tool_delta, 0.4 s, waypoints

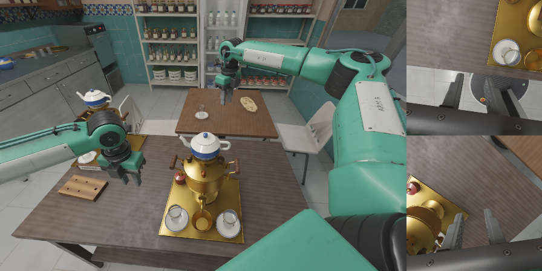R 103 353 656, 0 100 0, 73 0 68, 32. L -226 443 299, -1 100 0, 99 1 -13, 33. Base. Head -27 40. Camera 1434, 0 65 76, 100 0 0

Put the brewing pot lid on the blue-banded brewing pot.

done
